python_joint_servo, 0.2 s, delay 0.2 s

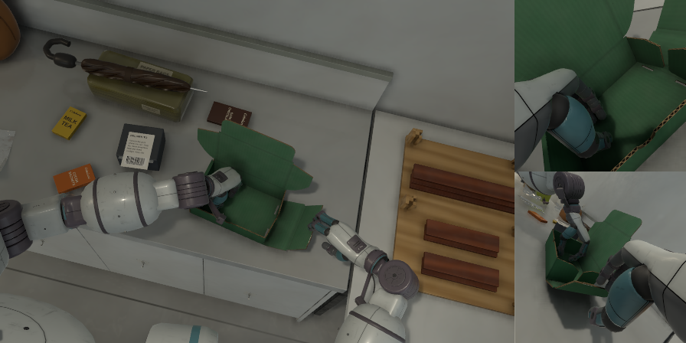R joints -8 28 36 104 92 -76 -68, 444 -493 102, 34 32 -88, 64 61 47, 43, tips 22 29 152, 29 94 154, 6 90 154. L joints 52 13 -75 95 21 -67 45, 565 -218 22, -1 -1 -100, -83 56 1, 25, tips 24 -34 153, 29 -79 154, 6 -81 154. Torso joints 560. Base. Camera 31 -229 1342, 43 -5 -90, 7 -99 9
right.servo_j([-0.134, 0.487, 0.633, 1.810, 1.612, -1.335, -1.185])
right.gripper.move(0.043)
right.move_thumb(0.022, 0.029, 0.152)
right.move_index(0.029, 0.094, 0.154)
right.move_middle(0.006, 0.090, 0.154)
left.servo_j([0.909, 0.224, -1.318, 1.662, 0.360, -1.166, 0.783])
left.gripper.move(0.025)
left.move_thumb(0.024, -0.034, 0.153)
left.move_index(0.029, -0.079, 0.154)
left.move_middle(0.006, -0.081, 0.154)
torso.move(0.560)
base.move(0.000, 0.000, 0.000)

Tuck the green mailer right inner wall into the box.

right.servo_j([-0.106, 0.458, 0.580, 1.843, 1.575, -1.294, -1.155])
right.gripper.move(0.051)
right.move_thumb(0.021, 0.022, 0.154)
right.move_index(0.029, 0.093, 0.155)
right.move_middle(0.006, 0.093, 0.155)
left.servo_j([0.902, 0.224, -1.326, 1.645, 0.338, -1.148, 0.783])
left.gripper.move(0.028)
left.move_thumb(0.021, -0.034, 0.154)
left.move_index(0.029, -0.082, 0.154)
left.move_middle(0.006, -0.083, 0.155)
torso.move(0.559)
